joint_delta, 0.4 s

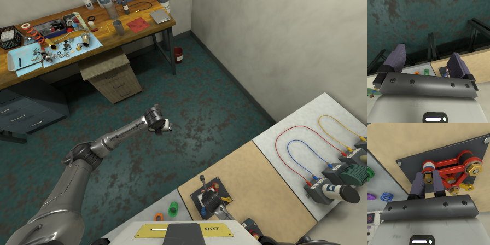R joints -35 19 -37 116 -8 -77 17, 82 -127 78, 1 1 -100, 43 -90 0, 20. L joints 40 31 -63 108 49 -98 64, 432 122 266, 0 0 -100, 0 -100 0, 94. Torso joints 664. Base. Camera 216 0 927, 37 0 -93, -1 -100 0

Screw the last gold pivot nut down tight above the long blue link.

R405327673500450535809492 L500499500500499500501500 B500500500
